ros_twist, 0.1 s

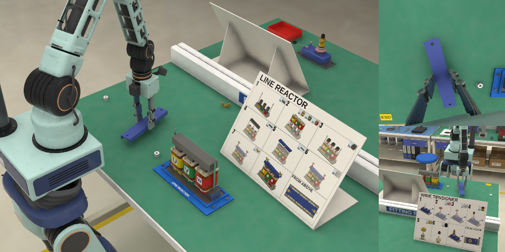R 395 121 48, 0 0 -100, 24 -97 0, 39. Base. Camera -452 -1120 1165, 51 61 -61, 77 -64 0

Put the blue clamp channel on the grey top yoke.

twist: {linear: {x: 0.001, y: -0.013, z: 0.289}, angular: {x: 0.05, y: 0.07, z: -0.17}}
gripper: {position: 0.025}
cmd_vel: {linear: {x: 0.000, y: 0.000}, angular: {z: 0.00}}
